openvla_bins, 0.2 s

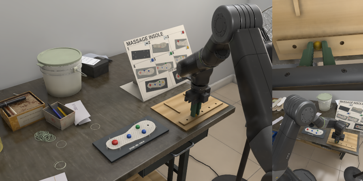R 257 98 1202, -1 86 51, 77 -32 55, 16. Base. Camera 1473, 0 -86 -51

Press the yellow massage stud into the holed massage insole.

128 128 128 128 128 128 0 128 128 128
